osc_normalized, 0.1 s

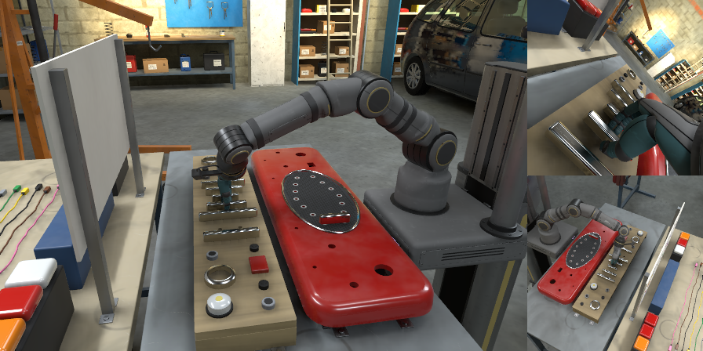R 578 1 925, 0 0 -100, 0 -100 0, 21, tips 13 23 104, 18 56 105, 3 56 105. Base. Camera 623 846 1374, -15 -90 -41, -99 16 0

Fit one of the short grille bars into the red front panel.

[0.000, 0.000, 0.000, 0.000, 0.000, 0.000, 0.49, 0.000, 0.000, 0.000, 0.000, 0.000, 0.000, 0.000, 0.000, 0.000, 0.000, 0.000, 0.000]
